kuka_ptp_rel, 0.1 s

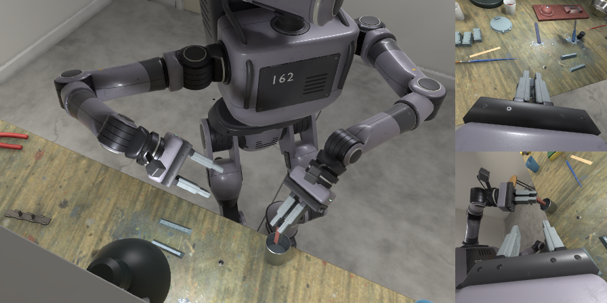R joints 84 91 -65 109 -42 66 -1, 403 -319 215, 37 77 -53, 45 -64 -62, 47. L joints 94 -1 -87 72 -93 45 8, 504 -194 135, 28 -71 -65, -93 -37 1, 12. Torso joints 326. Camera 942 -482 935, -62 23 -75, 32 95 3

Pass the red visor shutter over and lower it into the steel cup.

L: PTP_REL {A1 -1.07, A2 0.17, A3 -0.76, A4 0.27, A5 -0.97, A6 -1.01, A7 0.23}
L: GRIP(0.0)
